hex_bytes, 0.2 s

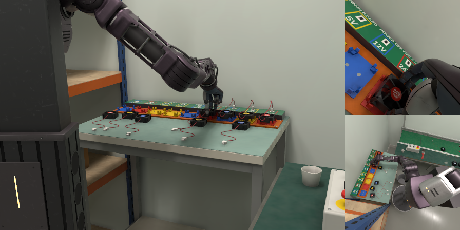R 133 345 1375, 0 100 0, 43 -1 90, 43, tips 13 9 105, 20 66 105, 4 65 105, -8 36 47, -19 35 43. Base. Camera 379, -1 25 97, 100 3 0

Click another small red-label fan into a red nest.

7FB7FF873800800800A49800800800800800800800800800800800800800800800800800800
